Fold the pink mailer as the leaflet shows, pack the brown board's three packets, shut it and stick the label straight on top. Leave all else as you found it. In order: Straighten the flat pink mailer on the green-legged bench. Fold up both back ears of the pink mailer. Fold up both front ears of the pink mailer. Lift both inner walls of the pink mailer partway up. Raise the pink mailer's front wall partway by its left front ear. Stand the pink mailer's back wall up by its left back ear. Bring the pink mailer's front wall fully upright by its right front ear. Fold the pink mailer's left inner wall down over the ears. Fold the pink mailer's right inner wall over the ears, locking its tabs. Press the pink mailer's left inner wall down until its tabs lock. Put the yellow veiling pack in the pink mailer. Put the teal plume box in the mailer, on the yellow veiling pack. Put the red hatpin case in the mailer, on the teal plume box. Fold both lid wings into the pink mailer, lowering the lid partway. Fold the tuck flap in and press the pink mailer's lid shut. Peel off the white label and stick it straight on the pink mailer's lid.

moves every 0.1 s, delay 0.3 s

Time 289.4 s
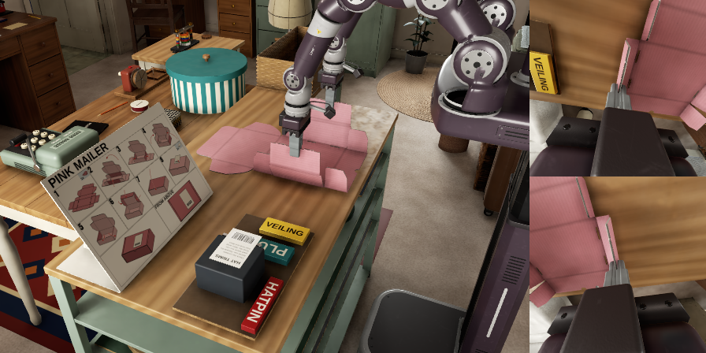C534 R553678617500600500540500592002e587560603 L520678542500600500540500592002e552560524

R501496500500500499540 L500496500500500501540
R501491500500500499540 L500491500500500501540
R501479499500500500540 L501479499500500500540
R501470497500497500540 L506470498500503500528
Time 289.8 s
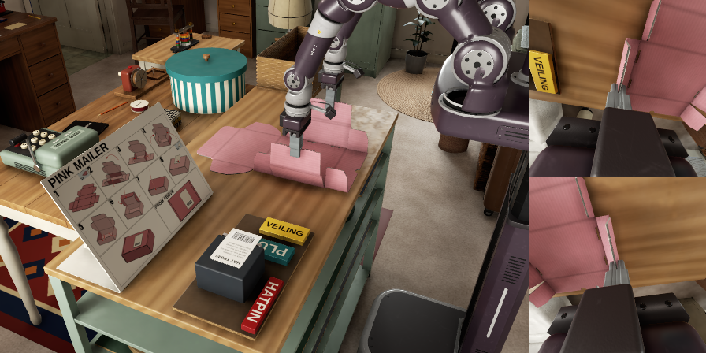C534 R553678617500600500540500592002e587560604 L520678542500600500540500592002e552560524

R497477487500482500537 L524478495500516500500
R492491476500467500500 L543492492500531500500
R488499470500460500500 L552499490499538500500
R486502468500458500500 L553500490499539500500
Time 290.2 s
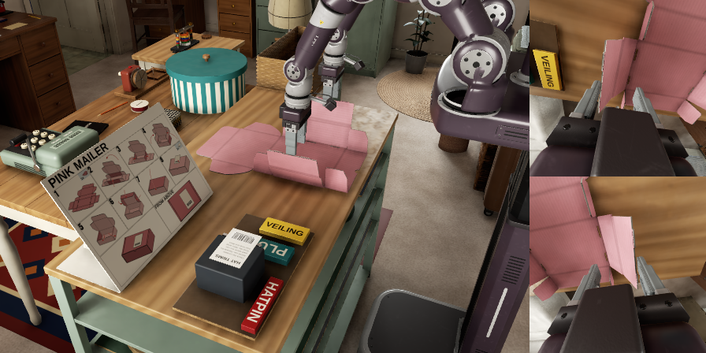C534 R553670617500600500538500592081e589554602 L521671541500600501541500591066e555554523

R485509464499458502500 L549505491500539500500
R483517460497459505500 L545511491500540500500
R481527454494461507500 L540519492499540500500
R479535450492463508500e491517491 L534525493499539499500e506518510
